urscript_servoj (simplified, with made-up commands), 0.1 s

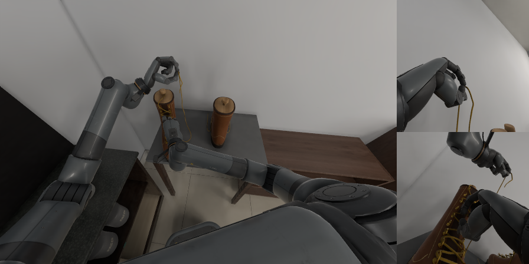R joints 24 26 -51 111 128 64 -99, 603 2 151, 83 1 -55, 55 -4 83, 1, tips 18 34 108, 25 59 109, 6 44 75, -13 40 67. L joints 43 22 -19 87 127 -37 -37, 632 -85 395, -5 -98 -18, -52 18 -84, 0, tips 16 -38 109, 24 -50 108, 6 -44 65, -13 -42 58. Torso joints 633. Base. Camera 125 -21 629, 62 -17 -76, -27 -96 0
right: servoj([0.4204, 0.4608, -0.8940, 1.9383, 2.2331, 1.1191, -1.7325])
right: rq_move(252)
right: set_thumb([0.018, 0.034, 0.108])
right: set_index([0.025, 0.059, 0.109])
right: set_middle([0.006, 0.044, 0.075])
right: set_ring([-0.013, 0.040, 0.067])
left: servoj([0.7588, 0.3798, -0.3259, 1.5106, 2.2097, -0.6494, -0.6517])
left: rq_move(255)
left: set_thumb([0.016, -0.038, 0.109])
left: set_index([0.024, -0.050, 0.108])
left: set_middle([0.006, -0.044, 0.065])
left: set_ring([-0.013, -0.042, 0.058])
set_torso([0.633])
set_base([0.000, 0.000, 0.0000])

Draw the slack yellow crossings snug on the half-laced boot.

right: servoj([0.4295, 0.4503, -0.8905, 1.9053, 2.2371, 1.1108, -1.7267])
right: rq_move(253)
right: set_index([0.025, 0.058, 0.109])
right: set_middle([0.006, 0.044, 0.074])
left: set_thumb([0.018, -0.044, 0.106])
left: set_index([0.024, -0.046, 0.106])
set_base([0.000, 0.000, -0.0003])
